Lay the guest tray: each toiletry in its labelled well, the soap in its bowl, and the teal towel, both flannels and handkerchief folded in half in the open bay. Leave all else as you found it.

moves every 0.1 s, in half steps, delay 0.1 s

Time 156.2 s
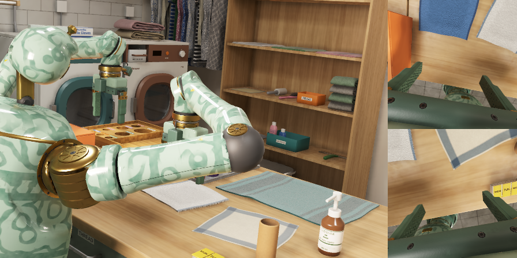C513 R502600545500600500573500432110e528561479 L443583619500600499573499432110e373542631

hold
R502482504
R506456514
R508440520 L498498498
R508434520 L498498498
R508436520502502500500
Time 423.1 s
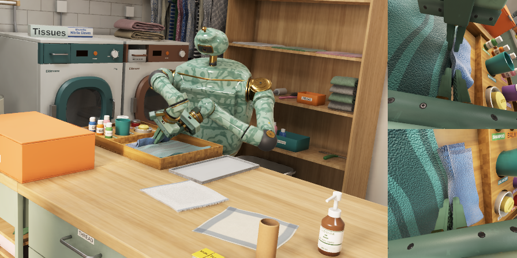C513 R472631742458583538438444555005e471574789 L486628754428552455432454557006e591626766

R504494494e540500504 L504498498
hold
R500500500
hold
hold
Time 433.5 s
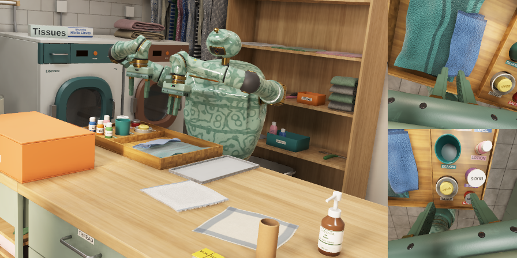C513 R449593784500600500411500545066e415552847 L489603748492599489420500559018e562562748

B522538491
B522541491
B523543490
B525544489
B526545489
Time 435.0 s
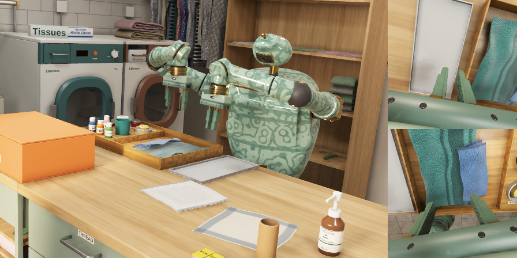C513 R492593733500600500417500555066e465552801 L527603693490599490427500569018e600562685

B524542490
B523540491
B521538491
B519535492
B518532492
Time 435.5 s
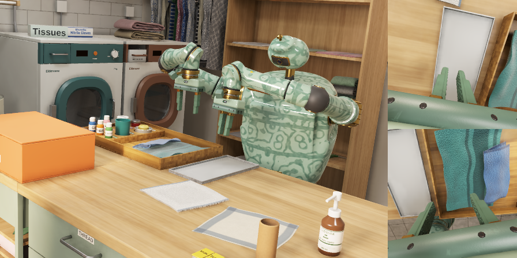C513 R504593717500600500419499558066e479552785 L537603675490599490430500571018e610562664

B517530492
B516528493
B514525494
B512521495
B509518496
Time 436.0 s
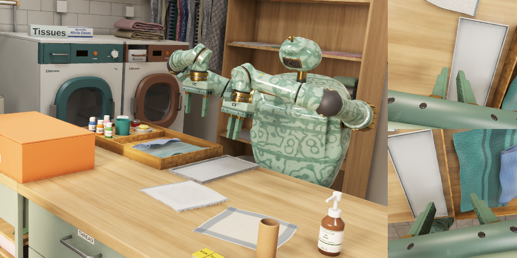C513 R511593705500600500420499560066e489552774 L544603663490599490431500573018e616562650

B507514497
B506510498
B504507498
hold
hold
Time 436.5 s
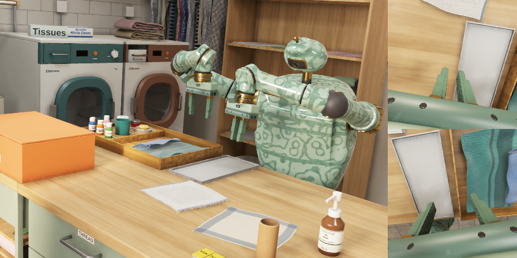C513 R514593701500600500421499561066e493552769 L546603658490599490432500574018e619562643

hold
hold
hold
hold
hold
L488510482498500502540
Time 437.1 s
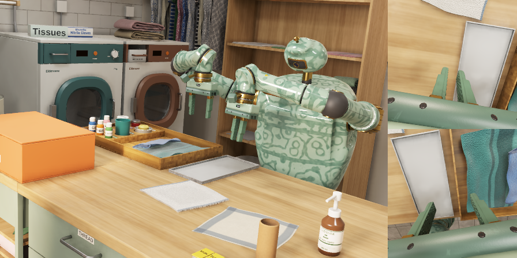C513 R514593701500600500421499561066e493552769 L546603658490599490432500574018e619562643

L476524460496502506540
L464536442494504508537
L457542432492504510500
L453546432490504510500
L451548436490504512500
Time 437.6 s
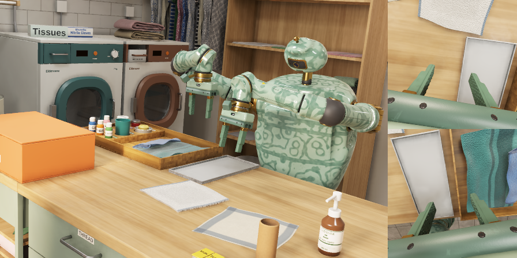C513 R514593701500600500421499561066e493552769 L540610647485598487434500575066e617570643

L450548440492504512500
L450548442492502510500
L450546446492500508500
L452546450492502508500
L462538460494502508500
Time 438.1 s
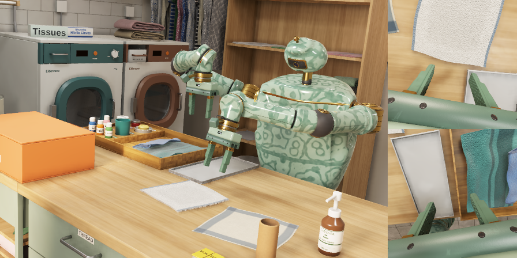C513 R514593701499600500421499561066e493552769 L527623631478596481435500576066e610580649

L472528472496500506500
L484512486
L494502496498500502500
L498498500
hold
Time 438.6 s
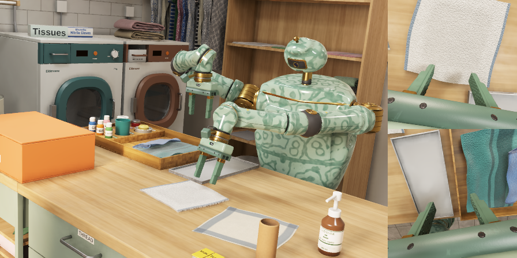C513 R514593701500600500421500561066e493552769 L521629625474594478436500577066e604582657

hold
L502508500
L502518500
L502524500
L502524500
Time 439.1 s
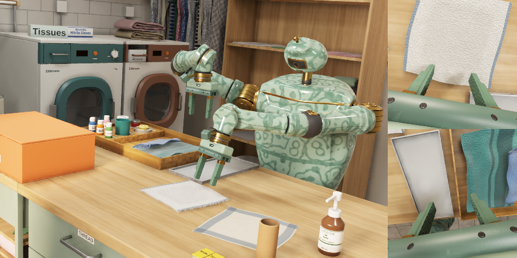C513 R514593701500600500421500561066e493552769 L521632624474594478436500576066e605583656

L504522500
L504520498500498502500
L502512498
L500504502
hold
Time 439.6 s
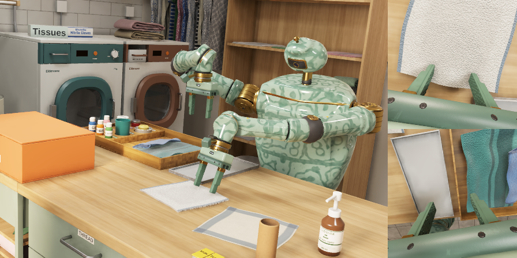C513 R514593701500600500421500561066e493552769 L521637624473594478435500576066e606586655

hold
L500502500500500500497
hold
L500502502500500500497
hold
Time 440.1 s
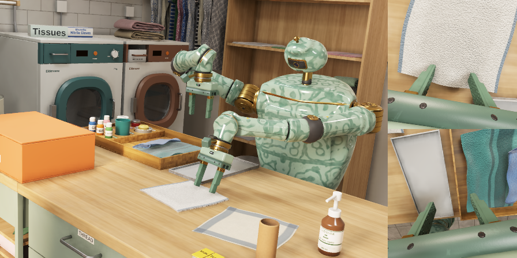C513 R514593701500600500421500561066e493552769 L521637624473594477435500576060e606586655

L502502500500500500497
hold
L502502500500500498497
hold
L500502502500500500497
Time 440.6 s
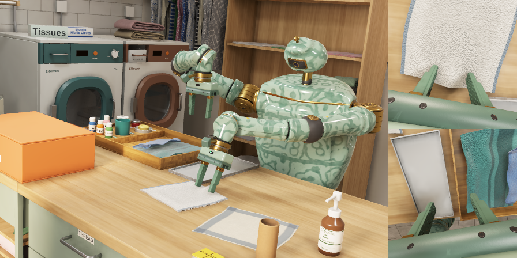C513 R514593701500600500421500561066e493552769 L521637624474594477435500576055e606586655

hold
L500502500500500500497
hold
L500502500500500500497
hold
